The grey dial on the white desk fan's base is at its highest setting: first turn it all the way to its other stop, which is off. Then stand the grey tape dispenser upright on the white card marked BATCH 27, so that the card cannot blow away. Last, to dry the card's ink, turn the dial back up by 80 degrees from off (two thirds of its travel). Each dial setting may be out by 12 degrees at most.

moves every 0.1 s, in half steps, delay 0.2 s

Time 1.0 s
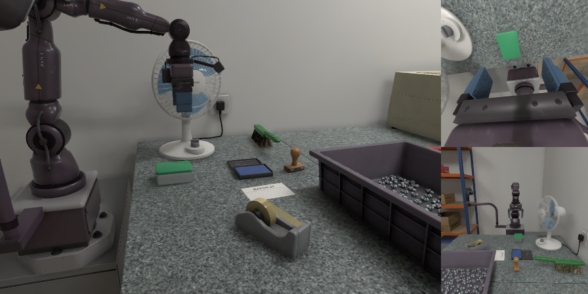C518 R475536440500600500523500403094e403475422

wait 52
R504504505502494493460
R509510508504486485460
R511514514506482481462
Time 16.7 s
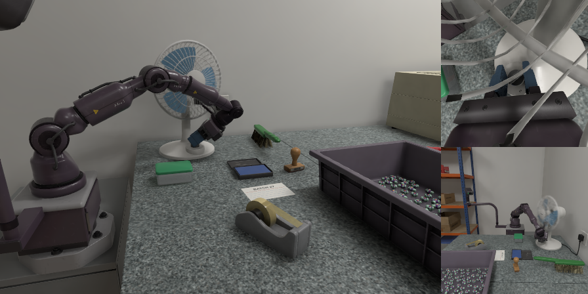C518 R475577496419559502503500600031e455522456

R499500498501486504500e513522490
Re506508495
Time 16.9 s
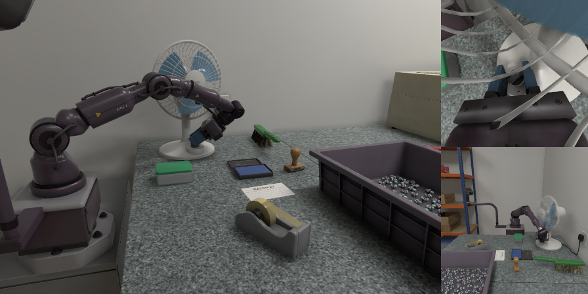C518 R475577496418558496495500600031e457526456

hold
R498500501
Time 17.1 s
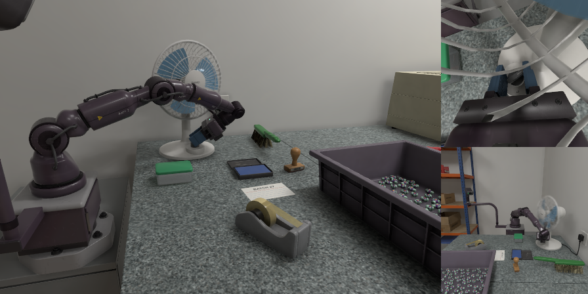C518 R475577495418557493492500600031e457527456

hold
hold
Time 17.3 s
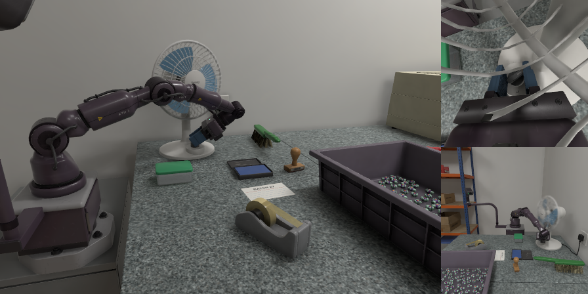C518 R475577495418557493492500600031e457527456

hold
hold
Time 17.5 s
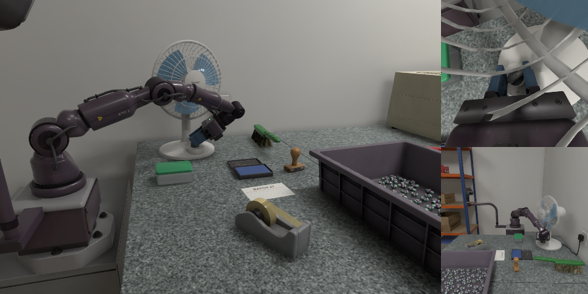C518 R475577495418557493492500600031e457527456

hold
hold
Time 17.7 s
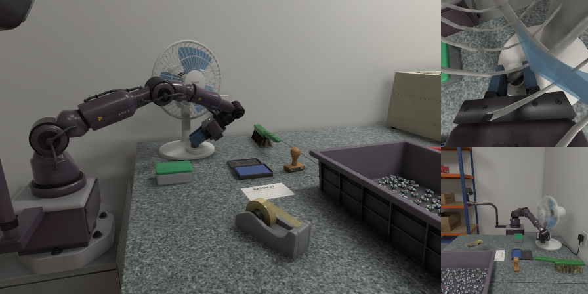C518 R475577495418557493492500600031e457527456

hold
hold
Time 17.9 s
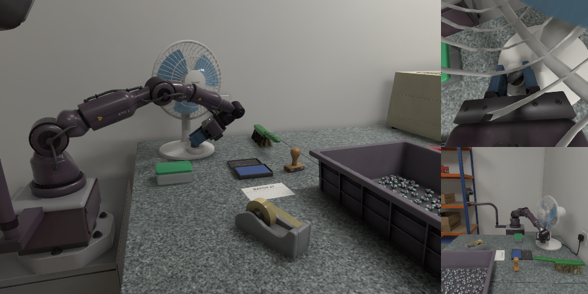C518 R475577495418557493492500600031e457527456

hold
hold
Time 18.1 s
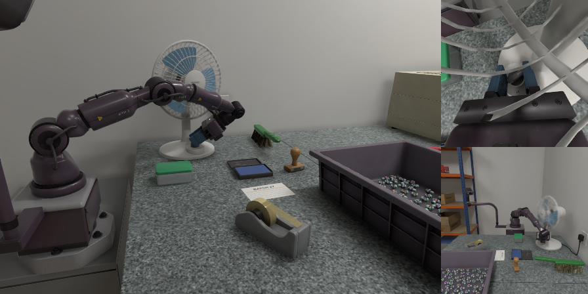C518 R475577495418557493492500600031e457527456

R498500501500498500513
hold
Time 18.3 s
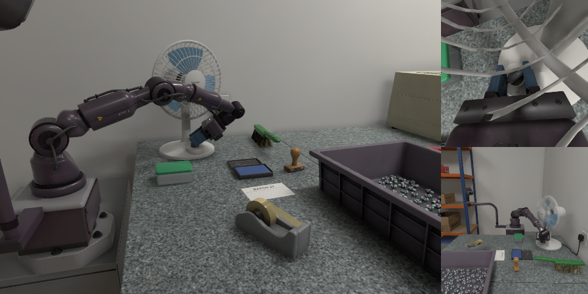C518 R475577495418557493492500600031e457527456

hold
hold
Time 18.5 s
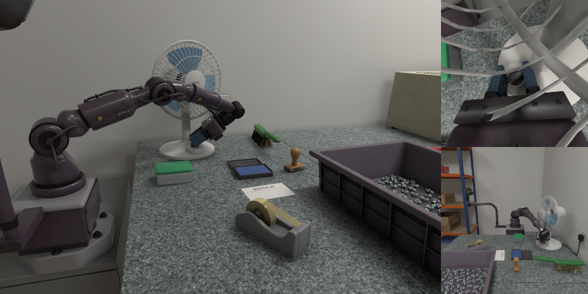C518 R475577496418557493492500600044e457527456

R504498499500504500500
R513490498500512497500
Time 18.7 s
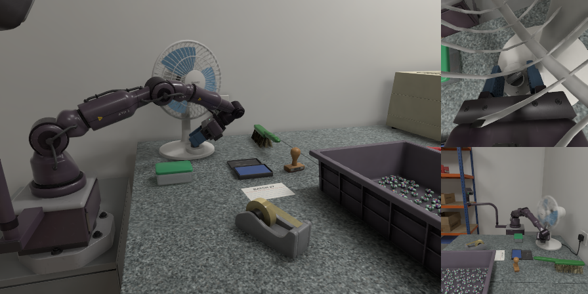C518 R475577496418557493491500600044e457527456

R522480496501520494500
R531472494500526493500
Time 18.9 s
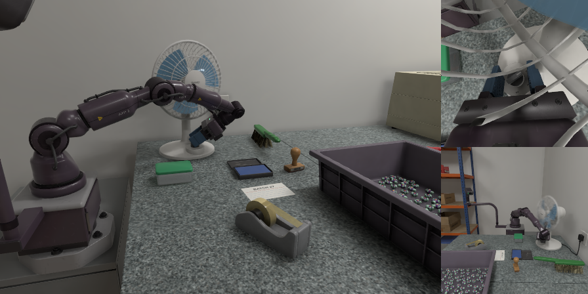C518 R476576496418557495494500600044e458526455

R537466490500530493500
R542462479498532491500
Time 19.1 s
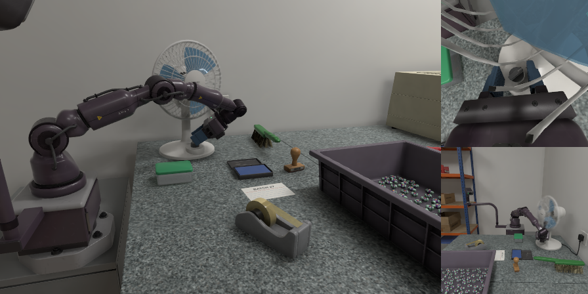C518 R479573495420560504505500600044e458524452

R544462462499532488500
R547464440498526487500
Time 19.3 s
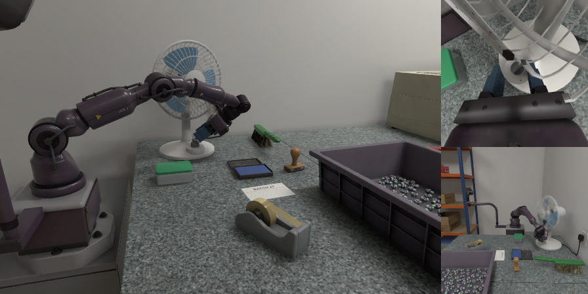C518 R483570493422561511514500599044e458521449

R548470421496518485540
R547478412495512486540
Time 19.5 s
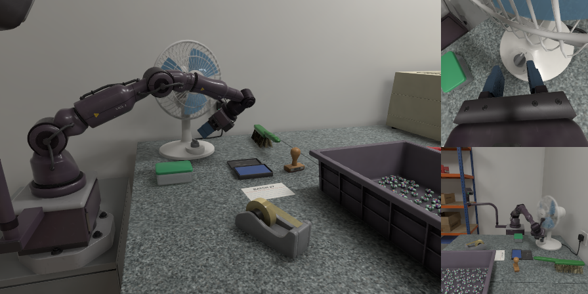C518 R488565488427565520526500597044e458516443

R544482409496508488540
R542484406495506486521
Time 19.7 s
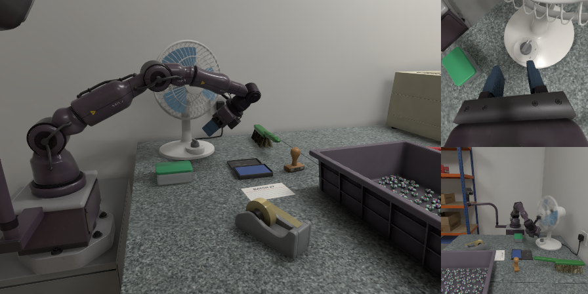C518 R493562479432570523532500595063e458513438

R543486405494508485500
R541492404492510483500
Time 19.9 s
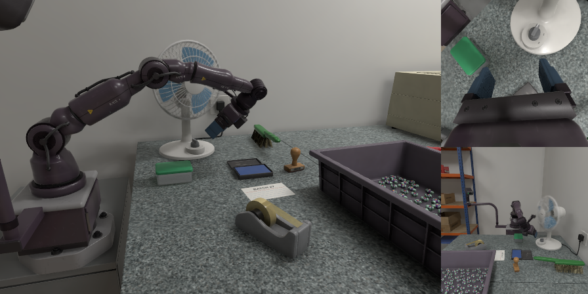C518 R499560466437574524535500594094e459512433

R539496403491510482500
R539500403490510480500
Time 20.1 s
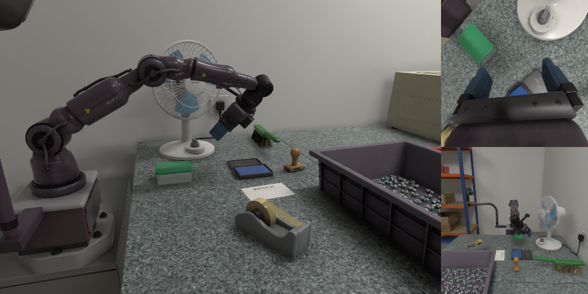C518 R504559455443579524539500592094e459510429

R537502402489512478500
R537504402489512478500e494488472
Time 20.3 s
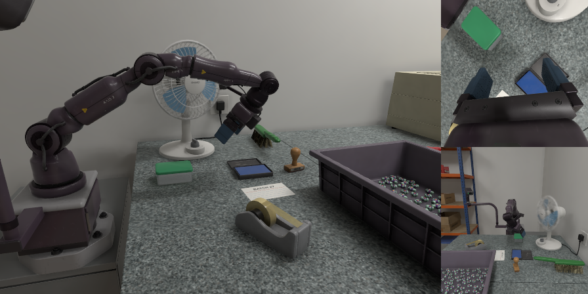C518 R507559447448582524542500591094e458509424

R535506401489512478500
R535508401488514477500
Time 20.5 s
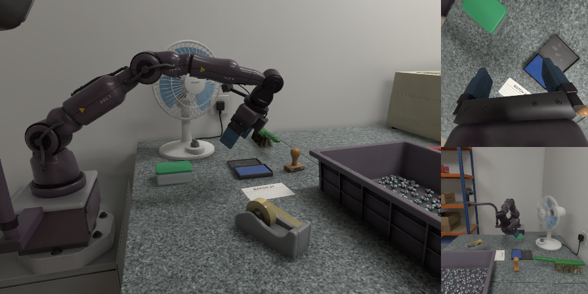C518 R511559436457587522546500589094e458508421

R535508401486514478500
R534510399486514478500
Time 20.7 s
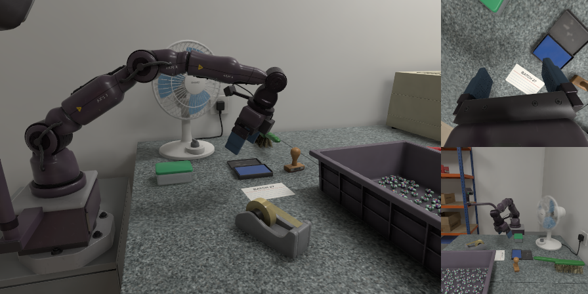C518 R516560422468592520552500585094e457508417

R534510399485514476500
R534510399483514478500
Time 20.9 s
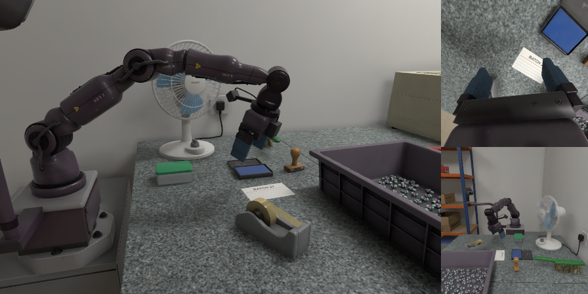C518 R520561411476596516556500583094e457508413

R534510399482514479500
R533512398482514479500
